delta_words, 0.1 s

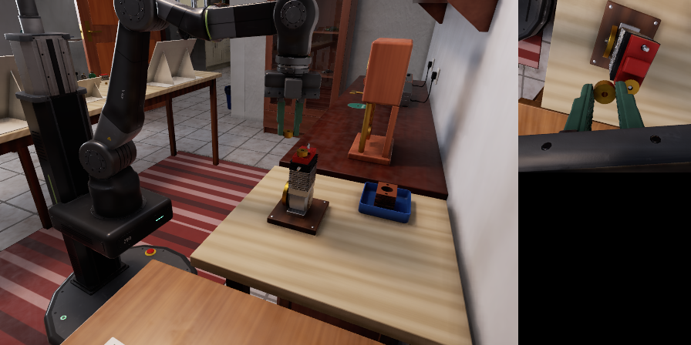R 69 223 659, 0 100 -1, 100 0 -1, 23. Base. Camera 448, 1 45 89, 100 -2 0

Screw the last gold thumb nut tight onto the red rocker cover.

R right 39 down 3 away 24 ccw 22 close 6 B500500500
